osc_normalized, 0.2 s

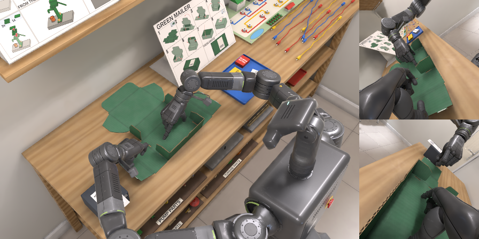R 546 -17 832, 1 -1 -100, -2 100 -1, 72, tips 15 -12 122, 15 107 123, 6 43 74, -9 40 66, -21 39 60. L 525 207 877, 1 -9 -100, -11 99 -9, 24, tips 16 -21 105, 16 -76 107, 7 -44 74, -10 -40 66, -21 -39 60. Base. Camera -11 593 2018, 39 -45 -81, -74 -68 2

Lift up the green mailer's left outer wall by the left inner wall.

[0.000, 0.002, 0.000, 0.000, 0.000, 0.000, -0.20, 0.000, 0.000, 0.000, 0.000, 0.000, 0.000, 0.000, 0.000, 0.000, 0.000, 0.000, 0.000, 0.000, 0.000, 0.000, -0.006, 0.093, -0.105, -0.029, -0.006, 0.000, 0.45, 0.000, 0.022, 0.011, 0.000, 0.000, 0.000, 0.000, 0.000, 0.000, 0.000, 0.000, 0.000, 0.000, 0.000, 0.000, 0.000, 0.000, 0.000]
